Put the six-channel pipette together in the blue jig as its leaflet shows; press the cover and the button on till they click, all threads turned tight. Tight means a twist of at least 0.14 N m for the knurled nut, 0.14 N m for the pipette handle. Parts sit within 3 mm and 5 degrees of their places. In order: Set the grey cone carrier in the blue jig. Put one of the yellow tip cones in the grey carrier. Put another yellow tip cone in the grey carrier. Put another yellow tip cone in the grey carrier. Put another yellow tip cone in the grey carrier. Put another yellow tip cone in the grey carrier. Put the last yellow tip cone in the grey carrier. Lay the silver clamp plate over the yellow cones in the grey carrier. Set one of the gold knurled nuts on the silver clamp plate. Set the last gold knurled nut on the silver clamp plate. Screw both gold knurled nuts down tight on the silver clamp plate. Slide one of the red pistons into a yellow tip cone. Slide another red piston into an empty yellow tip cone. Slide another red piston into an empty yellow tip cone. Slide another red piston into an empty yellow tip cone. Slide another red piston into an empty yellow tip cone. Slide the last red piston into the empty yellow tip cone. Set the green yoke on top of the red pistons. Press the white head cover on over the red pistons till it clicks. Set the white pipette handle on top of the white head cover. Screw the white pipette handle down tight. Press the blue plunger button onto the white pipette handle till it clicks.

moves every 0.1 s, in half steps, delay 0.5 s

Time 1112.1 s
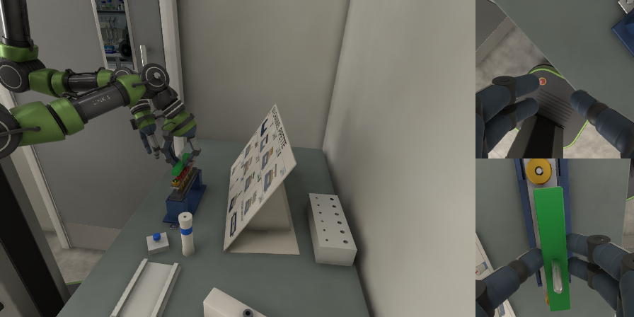C529 R463596420495600501401495516015t500483645i512516646m488516646e386548361 L433604450508599514555508417026t500522645i512479647m488479647e333545466

hold
hold
hold
Rt500503499i500497499m500497499
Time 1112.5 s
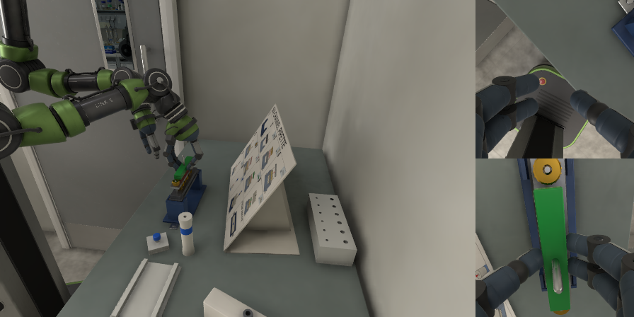C529 R463599419495600501401495516015t500483645i512516646m488516646e386548362 L433604450508599514555508417026t500522645i512479647m488479647e333545466

Rt500501500i500499500m500499500
Rt500498500i500502500m500502500
R498496500t500497500i500503500m500503500
R498492500t500496500i500504500m500504500
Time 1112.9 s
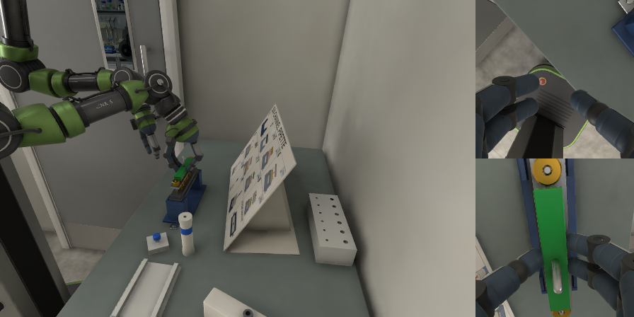C529 R464600419495600501401495516015t500483645i512516646m488516646e386548362 L433604450508599514555508417026t500522645i512479647m488479647e333545466

R498484500t500492500i500508500m500508500
R498468498t500486500i500514500m500514500
R498448498
R498430498t500492500
R498422496
